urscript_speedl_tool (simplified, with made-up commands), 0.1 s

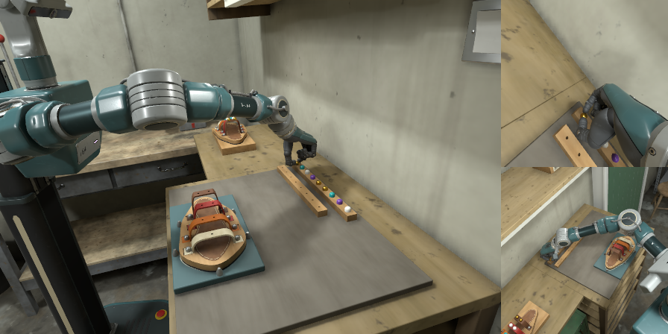R 114 389 845, 1 100 0, 79 -1 61, 4, tips 17 31 107, 19 56 109, 6 43 74, -10 40 66, -21 39 60. Base. Camera 415, -3 41 91, 100 8 0

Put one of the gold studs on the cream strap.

speedl(in_tool([-0.002, -0.001, -0.016, 0.00, 0.00, 0.00]), a=5)
rq_move(254)
set_thumb([0.000, 0.011, -0.001])
set_index([-0.003, 0.000, -0.012])
set_middle([0.001, -0.001, -0.023])
set_ring([0.000, 0.000, -0.021])
set_little([0.005, -0.001, -0.019])
set_base([0.000, 0.000, 0.00])
